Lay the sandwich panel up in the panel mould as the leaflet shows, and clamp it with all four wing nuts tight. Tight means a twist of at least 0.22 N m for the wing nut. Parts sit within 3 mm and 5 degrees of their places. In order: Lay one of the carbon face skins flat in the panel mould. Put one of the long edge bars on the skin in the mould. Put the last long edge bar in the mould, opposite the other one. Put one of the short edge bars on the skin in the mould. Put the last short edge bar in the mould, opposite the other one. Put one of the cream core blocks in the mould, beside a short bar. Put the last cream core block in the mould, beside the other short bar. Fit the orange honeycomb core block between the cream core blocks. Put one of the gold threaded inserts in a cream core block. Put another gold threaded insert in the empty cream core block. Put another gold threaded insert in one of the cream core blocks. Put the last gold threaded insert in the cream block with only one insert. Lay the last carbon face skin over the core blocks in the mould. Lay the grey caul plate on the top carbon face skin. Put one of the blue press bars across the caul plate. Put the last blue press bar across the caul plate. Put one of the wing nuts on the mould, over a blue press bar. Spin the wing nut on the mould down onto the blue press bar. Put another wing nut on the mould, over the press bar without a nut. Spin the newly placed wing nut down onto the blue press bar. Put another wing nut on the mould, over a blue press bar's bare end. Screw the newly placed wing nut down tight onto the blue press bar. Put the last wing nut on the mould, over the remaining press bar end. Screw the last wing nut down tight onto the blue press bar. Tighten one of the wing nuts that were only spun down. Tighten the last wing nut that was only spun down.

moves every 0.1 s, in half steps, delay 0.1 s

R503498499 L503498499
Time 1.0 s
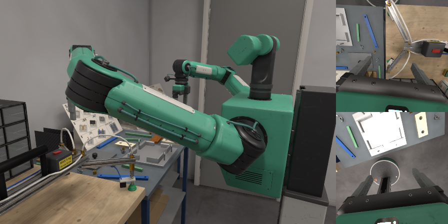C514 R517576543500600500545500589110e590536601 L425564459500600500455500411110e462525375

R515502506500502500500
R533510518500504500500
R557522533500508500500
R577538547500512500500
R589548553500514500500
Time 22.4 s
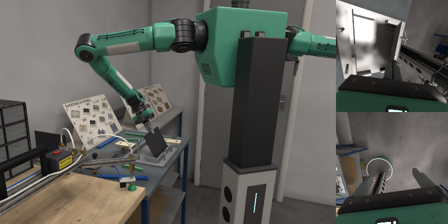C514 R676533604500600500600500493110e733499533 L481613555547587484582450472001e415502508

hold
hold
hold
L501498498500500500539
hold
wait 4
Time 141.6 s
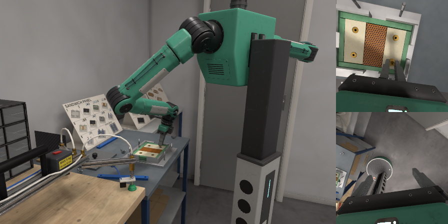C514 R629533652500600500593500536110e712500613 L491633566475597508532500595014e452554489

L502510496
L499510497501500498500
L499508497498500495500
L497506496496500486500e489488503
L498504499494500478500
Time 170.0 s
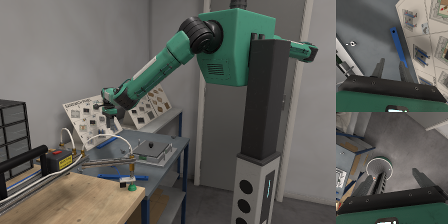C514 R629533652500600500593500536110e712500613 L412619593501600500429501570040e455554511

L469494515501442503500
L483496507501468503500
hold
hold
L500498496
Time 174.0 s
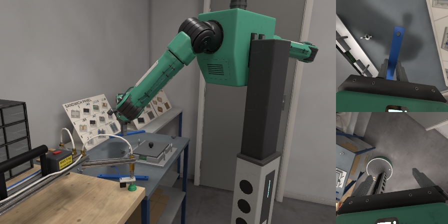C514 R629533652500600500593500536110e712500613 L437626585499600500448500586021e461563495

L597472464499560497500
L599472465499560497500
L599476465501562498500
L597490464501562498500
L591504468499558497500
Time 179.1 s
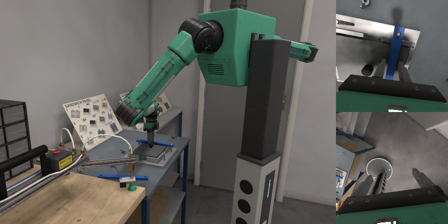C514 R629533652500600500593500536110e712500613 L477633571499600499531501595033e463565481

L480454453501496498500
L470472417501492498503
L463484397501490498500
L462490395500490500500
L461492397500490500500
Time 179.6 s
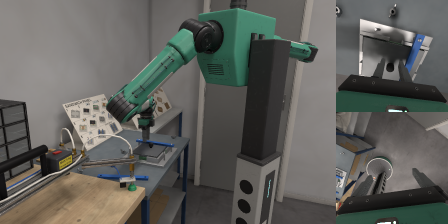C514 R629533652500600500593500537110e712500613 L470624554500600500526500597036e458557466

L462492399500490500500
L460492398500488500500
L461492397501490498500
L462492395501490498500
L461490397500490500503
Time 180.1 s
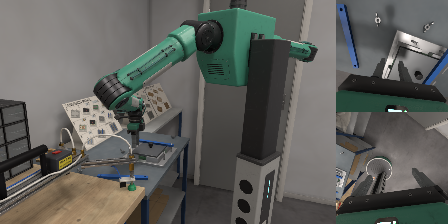C514 R629533652500600500593500536110e711500613 L459622528500600500517500599036e455539442

L461490397500490500500
L463490397500490500500
L463492397498490499500
L462492402498490499500
L468492416500490500500
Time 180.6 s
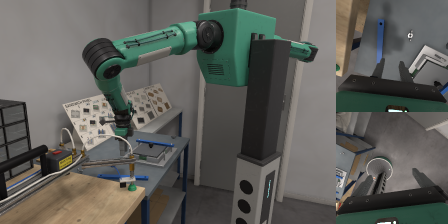C514 R629533652500600500593500536110e711500613 L448620501500600500508500600039e452512427

L477494437
L490496465500496500500
hold
hold
hold
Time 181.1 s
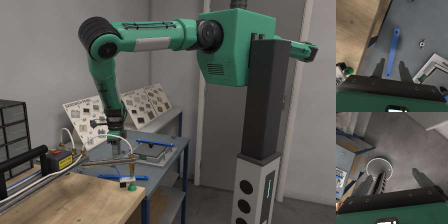C514 R629533652500600500593500536110e711500613 L444619490500600500503500600039e451498425

L501498498
L501502498
L501524498
L502548501500502500500
L501568503
L499578502
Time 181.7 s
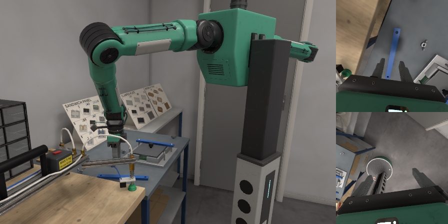C514 R629533652500600500593500536110e711500613 L444624490500600500504500600039e452503425

L500578500
L502570501
L502552501e508542511
L503532499e504526509
L500514500
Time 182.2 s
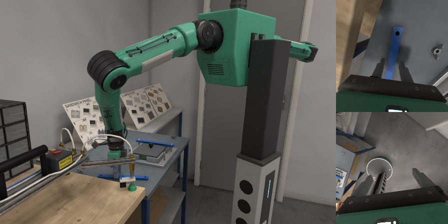C514 R629533652500600500593500536110e711500613 L444643491501600500504500600039e456521427

hold
hold
L501498498502500501460
hold
hold
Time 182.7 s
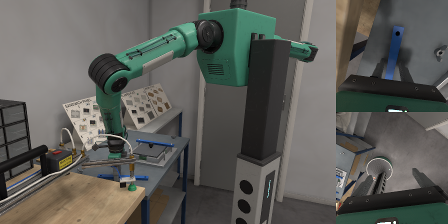C514 R629533652500600500593500536110e711500613 L444645491500600501504499600027e456523428

hold
hold
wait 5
L504472505500502500500
L507446515
L521444548500508500500
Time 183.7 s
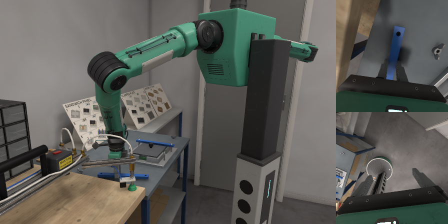C514 R629533652500600500593500536110e711500613 L444641492500600500505500600021e456521427

L539458583500514500500
L547468601500516500500
L547472606500516500500
L548474604501518498500
L548474604501518498500
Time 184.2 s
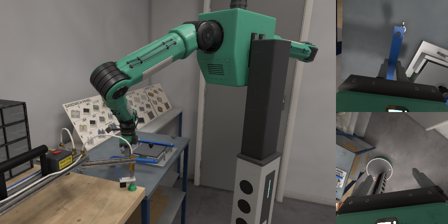C514 R629533652500600500593500536110e711500613 L455632515500600500517500599021e456529432

L548474604500518500500e500570566
L547474601500516500500e499566572
L540478586500514500500
L531484565500510500500
L518492535
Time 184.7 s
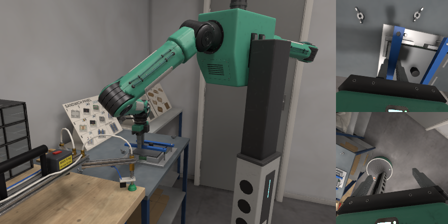C514 R629533652500600500593500536110e711500613 L466626540500600500531500595021e456547449

L506500510503502499500
L502504496
L500504496
hold
hold
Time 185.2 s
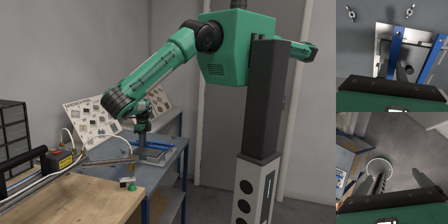C514 R629533652500600500593500536110e711500613 L467626543500600501533499595021e457550453

hold
hold
hold
L497498496499498502500
L496500495498496504500
L496500498
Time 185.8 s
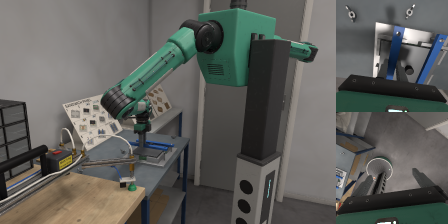C514 R629533652500600500593500536110e711500613 L467626543499600500532500595021e457550453

hold
L501502498
L502506496
L502510496
L501510498
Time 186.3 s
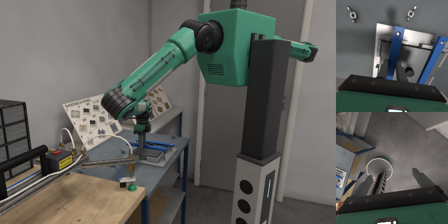C514 R629533652500600500593500536110e711500613 L467628543498600500531501595021e457551453

L501510498
L499508497
L499510497
L499510497
L501508498
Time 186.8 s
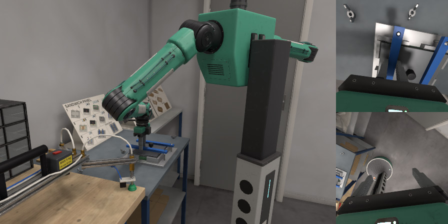C514 R629533652500600500593500536110e711500613 L467631543499600500531501595021e458551453

L501506498
L501506498
L501506498
L501504498
L499506497
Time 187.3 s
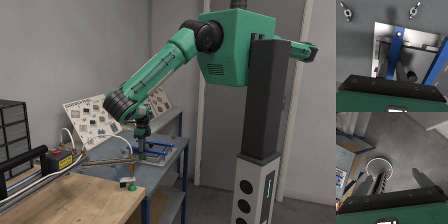C514 R629533652500600500593500536110e711500613 L467633543499600500531501595021e459552454

hold
L501498498500500500500
hold
hold
L499498497
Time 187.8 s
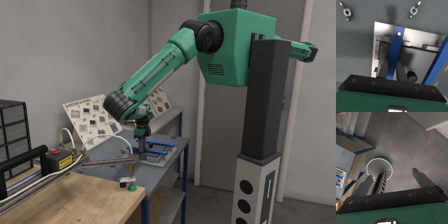C514 R629533652500600500593500536110e711500613 L467633543499600500531501595021e459552454

hold
hold
L501500498501500503512
hold
hold
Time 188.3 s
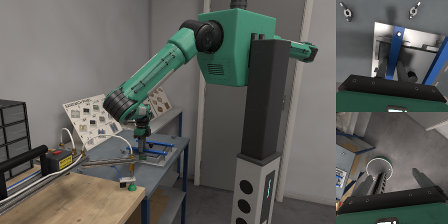C514 R629533652500600500593500536110e711500613 L467633543498600500531501595034e459552454

hold
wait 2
L496472495
L485450490500502500500
L453462470500506500500
L422490446500512500500
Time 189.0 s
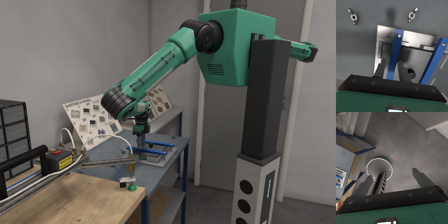C514 R629533652500600500593500536110e711500613 L464627541498600500532501595033e457550452

L403504436500514500500
L401508435501514498500
L402510437501512498500
L402510437500512500500
L404510438500514500500
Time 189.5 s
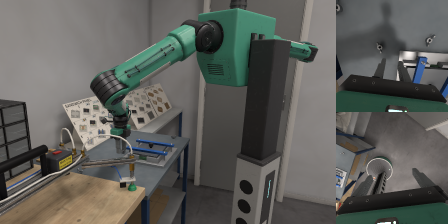C514 R629533652500600500593500536110e711500613 L439629526499600500543500590033e452536443

L404508438500514500500
L402508437500514500500
L403508436501514503500
L405510436501514503500
L407508437500514500500
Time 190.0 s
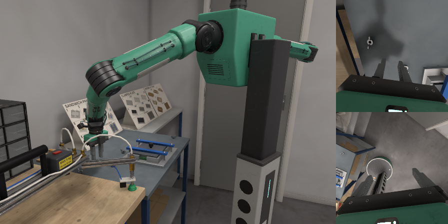C514 R629533652500600500593500536110e711500613 L413631510499600500555500584033e450528439

L420506450500510500500
L441504461499508502500
L470502479
L490500492
L501498498500500500500
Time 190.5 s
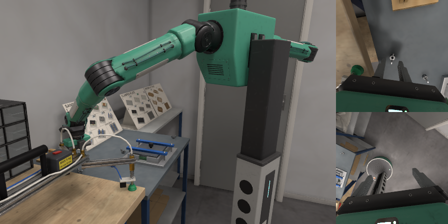C514 R629533652500600500593500536110e711500613 L398633500499600500561501579033e449527440

hold
hold
L503516499
L505534498
L507546499501502498500
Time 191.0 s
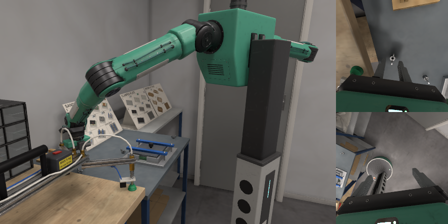C514 R629533652500600500593500536110e711500613 L398635500499600500561501579033e449528441

L505546498
L504538500
L503524499
hold
L501500498
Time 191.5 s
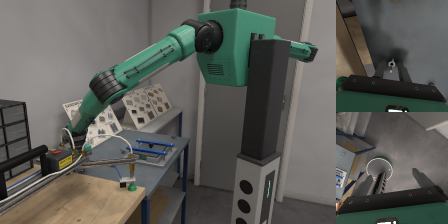C514 R629533652500600500593500536110e711500613 L398645500500600500561500579033e451536445

L501498498500500500466
hold
hold
hold
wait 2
L503476499
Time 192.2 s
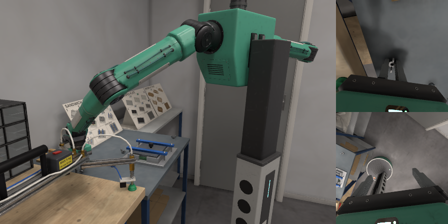C514 R629533652500600500593500536110e711500613 L398645500500600500561500579017e451536445

L509454505500498500500
L530448528500494500500
L558460552500490500500
L572470569500488500500
L575474571500486500500
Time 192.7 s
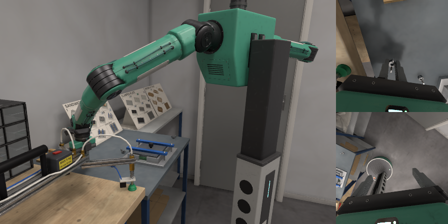C514 R629533652500600500593500536110e711500613 L404636506500600500558500581017e450530442

L574476573500486500500
L574476573501486498500
L576476574501486498500
L574476573500486500500
L576478574500486500500
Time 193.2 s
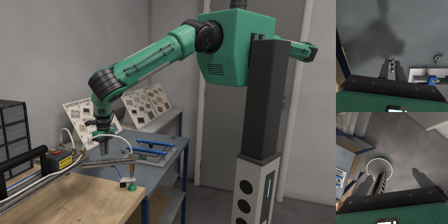C514 R629533652500600500593500536110e711500613 L424630525500600500547500588017e450534445

L574478573500486500500
L575480571500486500500
L572482569500486500500
L559494555501490498500
L541506538501494498500e504526534
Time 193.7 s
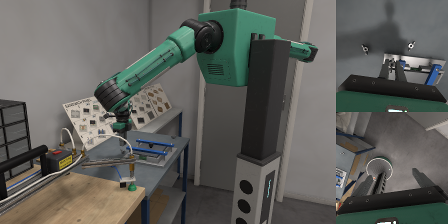C514 R629533652500600500593500536110e711500613 L443625544499600500535500594017e452544454

L520510518
L505508503500498500500
L500506496
L502504496
L501500498
